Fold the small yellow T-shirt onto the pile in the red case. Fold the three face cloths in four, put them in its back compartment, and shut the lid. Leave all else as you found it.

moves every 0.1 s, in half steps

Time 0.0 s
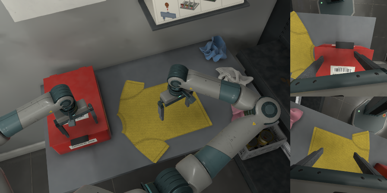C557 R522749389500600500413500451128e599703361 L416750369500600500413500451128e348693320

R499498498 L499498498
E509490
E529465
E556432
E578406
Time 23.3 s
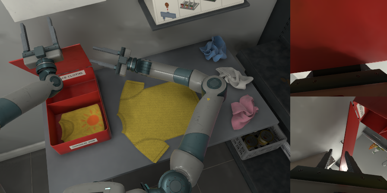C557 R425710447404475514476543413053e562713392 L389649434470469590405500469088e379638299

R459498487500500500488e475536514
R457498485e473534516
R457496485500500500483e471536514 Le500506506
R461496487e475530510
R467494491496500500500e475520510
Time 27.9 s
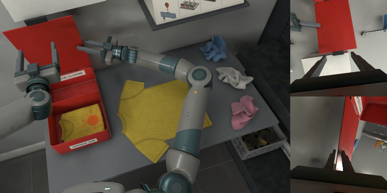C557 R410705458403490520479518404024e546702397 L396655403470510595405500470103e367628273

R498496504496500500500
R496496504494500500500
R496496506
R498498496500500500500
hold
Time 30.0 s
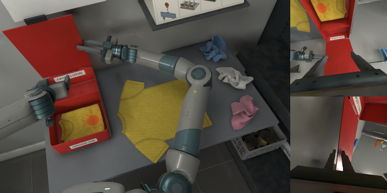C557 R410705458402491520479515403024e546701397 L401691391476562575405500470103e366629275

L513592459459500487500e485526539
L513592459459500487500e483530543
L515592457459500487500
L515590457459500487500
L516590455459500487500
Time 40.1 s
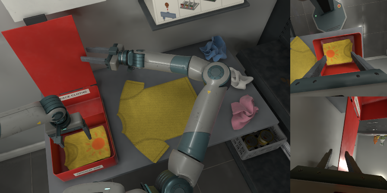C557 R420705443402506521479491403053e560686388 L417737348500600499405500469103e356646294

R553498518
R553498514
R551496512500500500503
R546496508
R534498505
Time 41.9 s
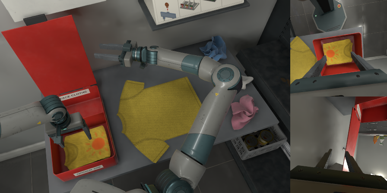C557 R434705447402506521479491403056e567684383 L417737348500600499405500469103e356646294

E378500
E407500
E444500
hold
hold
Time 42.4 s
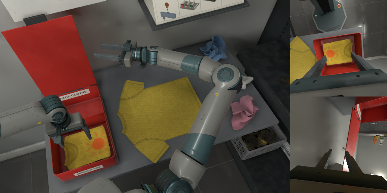C557 R434705447402506521479491403056e567684383 L417737348500600499405500469103e356646294

hold
hold
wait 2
R498498506492506501500 L496498499501494498497
R496500517484510500500 L492498501501488498496
R493504528474516500500 L486496501500480500500
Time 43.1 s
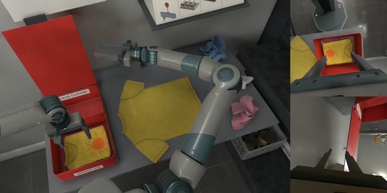C557 R434705448403507523476487404056e567684383 L417737349501600500406500467103e356646293

R492506535469520500500 L483496502500474500500
R493510536463524501500 L480496502500472500500
R496512536460526501500 L479496503502470501500e500492490
R499514530460526501500 L479496503502470501496e503490490
R501516527462526499500 L481494505502470501500e505490491
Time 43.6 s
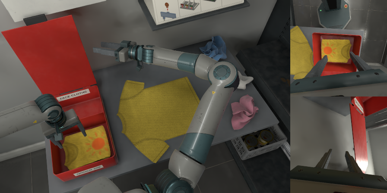C557 R433708456408514536462462416056e563681384 L413736350500600500414500448095e356645291

R503520521462526499500 L481496505500472500496e501492493
R505524519462524499497 L481496505500472500500
R504528517462524499500 L479496503500472500496
R506532515462524499500 L479496503500470500500
R504532511462526499500 L479496503501470498497
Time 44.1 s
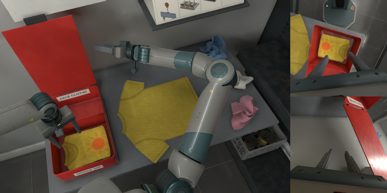C557 R434714461415526546448441438053e561677384 L408736351500600500428500431087e356643289

R504534508462526499500e481498508 L482496503501472498500
R503534503462526499500e487508510 L482496503500472500497
R503538497461524497500e487514513 L482496503500472500500
R503540490461524497500e487520515 L479496503500470500497
R504542485461524497497e487522515 L479496503502470501500
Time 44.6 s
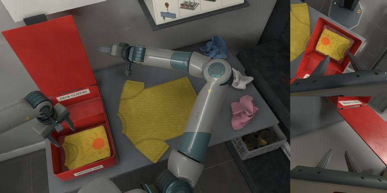C557 R435722462425541552438428468053e558679386 L404735352501600500444500417078e356642287

R502542481461526497497e484522516 L479496503502470501500
R502542478463526495500e482520516 L479496503500470500496
R503542474463526495500 L479496503500470500500
R503544471462524492500 L479496503500470500496e507492498
R507542467462524492500 L479496503500470500500e510492498
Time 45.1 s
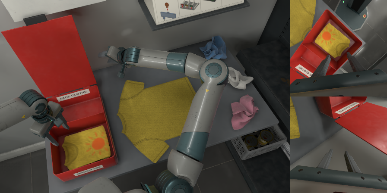C557 R436732458436558551433426502050e555682388 L400735354500600500464500407070e356640285

R509542461464526491500 L482496503500470500497
R513542453464526491500 L479496503500470500500
R514542449462526489500 L479496503500470500497
R515542447463526488500 L479496503500470500500
R517540444463526488500 L479496503500470500497e494502501
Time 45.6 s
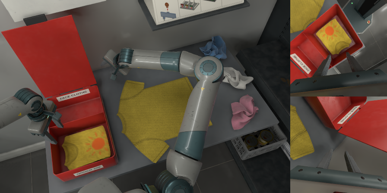C557 R438741449450575543432435535050e550678389 L396734355501600500486500401064e358639284

R518538440466526485500e471492507 L479496503502470501500e493504502
R519536436464526484497e473500511 L478496505502468501497e485510503
R522534430466526482497 L478496505500468500500e486512504
R524532427466526482500 L478496505500468500496e482516506
R527526424467524480500 L479496503500468500500e478520505
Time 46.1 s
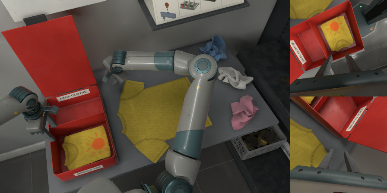C557 R443749436467590530436456562047e545676390 L391734357500600500509500400054e355640284

R531518422467524478500 L477496502500468500497e473524504
R534514421468524476500 L476496504500466500500e479518503
R535510420469524475500 L476496504500466500497
R538508417470522473500 L478496505500466500500e489510504
R539504415472522471500 L478496505500468500500e482516503
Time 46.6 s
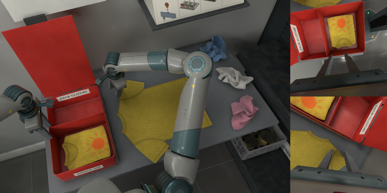C557 R450753419487598512443483580047e540672389 L386733358500600500534500406048e351643283

R534502427476518475500 L481496505500472500500e483516504
R526500444481514482500 L485496503502478501500e490510502
R516500464489508488500 Le497504503
L497498497502494501497
L500498497500500500497
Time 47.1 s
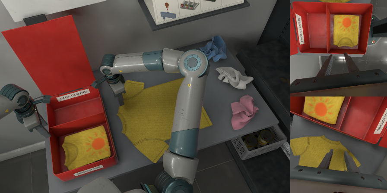C557 R455754409500600500450500587047e536669388 L384733359500600500547500412048e349644283

L500500497500500500497
L500500497500500500497
L500498497500500500497
L500498497
hold
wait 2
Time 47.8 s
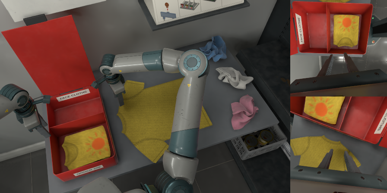C557 R455754408500600500450500587047e536669388 L384733359500600500547500412045e349644283

hold
R501498498
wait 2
B500497499
B500489496
B500478492
R506500502499500502500 B500466487
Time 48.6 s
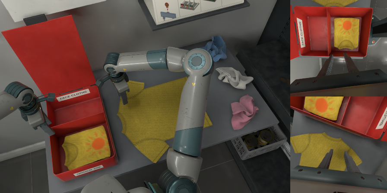C557 R462753411501600500451500587047e542669390 L389733363501600500546500411045e353644287

B499455483
B499445479
B498438477
B498434475
B498432474
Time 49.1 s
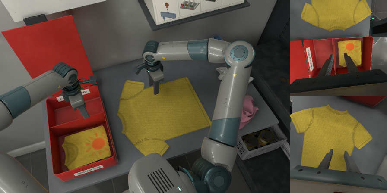C557 R498754424500600499458501591047e577669397 L422733381500600500539500408045e382644308

B499432474
B499434475
B499439477
B499445479
B499454482
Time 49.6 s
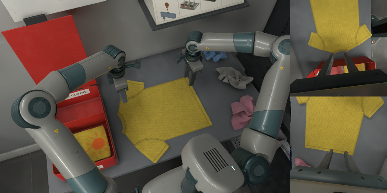C557 R546754437499600499466500594047e619669403 L467733401500600500531500405045e416644331

B499464486
B499476491
B500488495
hold
hold
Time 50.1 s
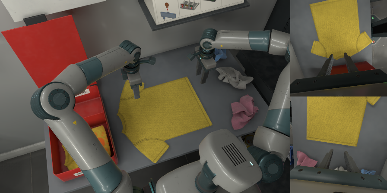C557 R558754440500600499469500595047e633669403 L477733405500600500528500404045e428644338

hold
hold
hold
hold
hold
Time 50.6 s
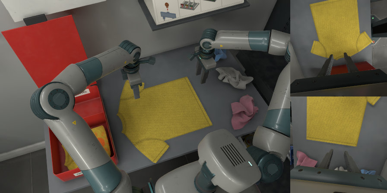C557 R558754440500600499469500595047e633669403 L478733405500600500528500404045e429644338

hold
R499498497
hold
Re496496507 L499500497e500496509
R499500497e495490509 Le498488512
Re494484511 Le497482514
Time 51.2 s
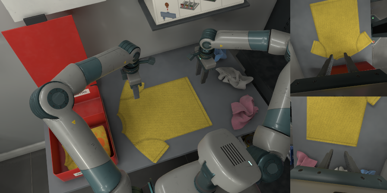C557 R558754440500600499469500595047e633668404 L477733405500600500528500404045e428643339

Re494484511 Le499480515
Re496482512 Le498478517
Re495478513 Le497476519
Re494476515 Le498472521
Re493474514 Le498470521
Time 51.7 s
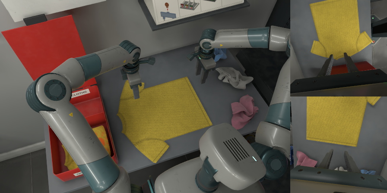C557 R558754440500600499469501595047e633664406 L477733405500600500528500404045e428638341

Re493474514 Le499470522
Re493474514 L499500497e499472522
Re493476514 Le499472522
Re493476514 Le499472522
Re492476516 Le499472522
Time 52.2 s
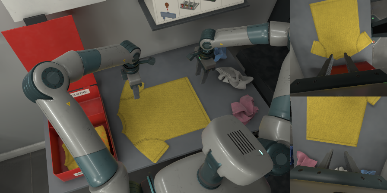C557 R558754440500600499469501595047e632658408 L477733405500600500528500404045e428630345

Re490474515 Le499472524
Re490474515 L499498497e500472525
Re490474515 Le500472525
Re490476515 Le503474524
R499496497e491480513 L499498497e502478522
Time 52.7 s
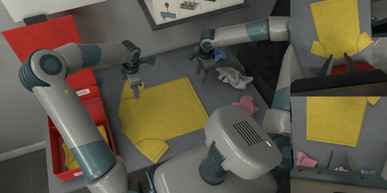C557 R558754440500600499469501595047e630652411 L477733405500600500528500404045e428624350

Re493484510 Le502484517
Re494490508 Le501490514
L499496497
hold
hold
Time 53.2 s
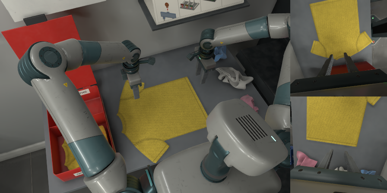C557 R558754440500600499469501595047e630649412 L477733405500600500528500404045e428620352

hold
E504502
E521508
E548518
E581531
E613542
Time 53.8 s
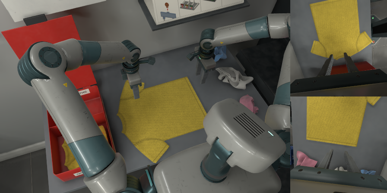C557 R558754440500600499469500595047e630649412 L477733405500600500528500404045e428620351

E638552
E654558
E661560
E657559
E643553
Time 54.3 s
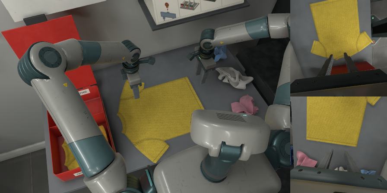C557 R558754440500600499469500595047e630649412 L477733405500600500528500404045e428620351

E619545
E588533
E553520
hold
hold
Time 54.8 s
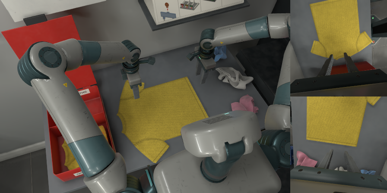C557 R558754440500600499469500595047e630649412 L477733405500600500528500404045e428620351

hold
hold
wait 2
R494498506 L493504521e485532520
R487500515500500500497e486518512 L484510549e469564532
R478506529e481534519 L472522581e460598546
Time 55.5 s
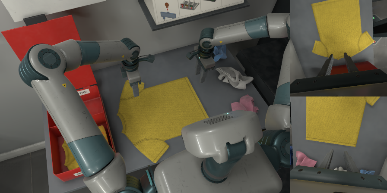C557 R557754441500600499469500595044e629649413 L476734410500600500528500404045e426624354

R472512535e478548522 L463534602500498500500e478602554
R471516539e472544522 L461544609e501592555
R471520537 L464548606
R474524534 L467552596502498501500
R475528532502500501496 L469556591
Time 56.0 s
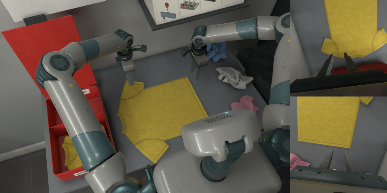C557 R551758450500600499469501595044e623657417 L468744433501600499530499404045e425643365

R476532530 L471562583
R478538529502500501497 L473568577502498501497
R481540525 L478572569
R482542524 L480574561
R485542520 L483576551
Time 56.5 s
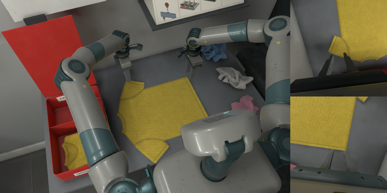C557 R547767456500600499469501595039e617663420 L463759448501600499531498405042e432660374

R486544518 L486578544504500501500
R488552517 L488586536e539580529
R489558515 L493592529e540580526
R492554510 L494584519
R496542507 L496566511
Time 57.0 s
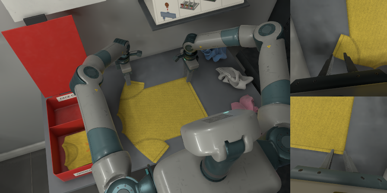C557 R544779460500600499469501595039e611671422 L461778456500600499531499405042e439676379

R497524501 L496536505
L500514500
hold
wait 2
L499498497
hold
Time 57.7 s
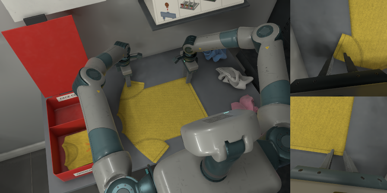C557 R544781460500600500469500595039e610674423 L461781456500600500531500405042e440680380

R501498498 L499500497
R501500498 L499502497
R501504498 L501504498
R499506497 L501506496
R499504497
L499502496
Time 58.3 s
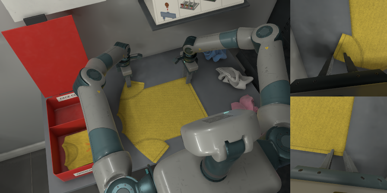C557 R544782460500600500469500595039e610674423 L461782456500600500531500405042e440681380

hold
L499498497
hold
hold
R501498496501500498492 L501498496500500500493
R502498494 L502498492
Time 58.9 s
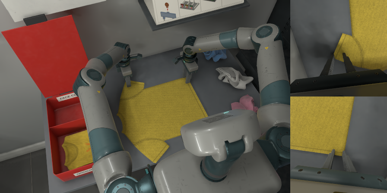C557 R544782460500600500469500595032e610674423 L461783456500600500531500405035e440681380

R501498492500500500494 L501498490500500500493
R501500492 L501496490
R501500490500502500493 L501496490500500500493
R503500490 L503498490
R503500490500500500494 L502498488500500500493
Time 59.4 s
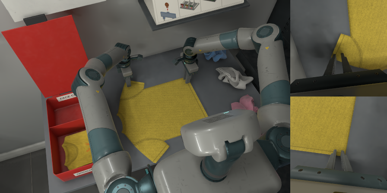C557 R545783458500600500469500595019e611674423 L461782455500600500531500405021e439680380

R502500492 L502498488
R501502490502500501495 L501498490500500500495
R501504490 L501498490
R501504490500500500495 L501498490500500500492
R502506492 L502498488
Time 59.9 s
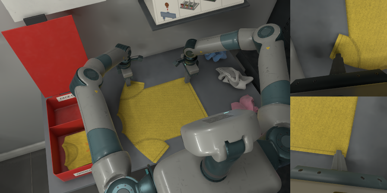C557 R545783457500600500469500595000e612674422 L462782453500600500531500405000e438679379

R502506492
L502502494
L501502496
hold
R502506494
hold
